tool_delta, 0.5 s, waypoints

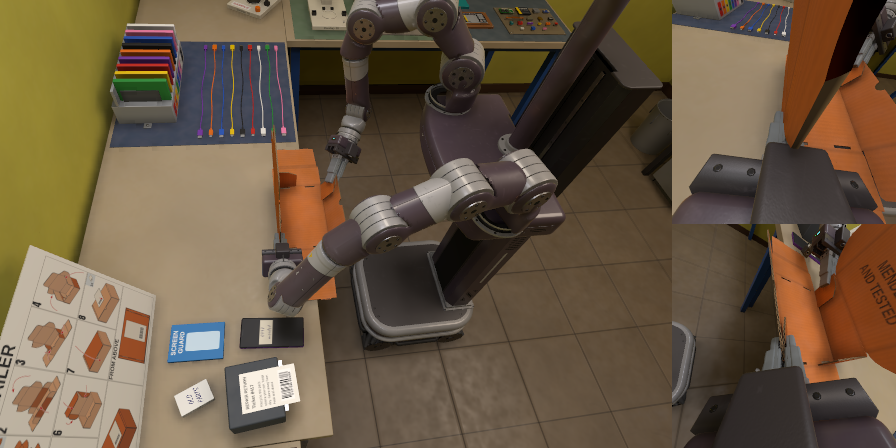R 75 905 761, -31 49 -82, -75 -65 -11, 8. L -60 901 545, -14 41 90, 99 6 12, 5. Base. Camera 1709, 8 83 56, 100 -10 0

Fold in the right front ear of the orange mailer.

R491517490500500500537 L500500500500499500497
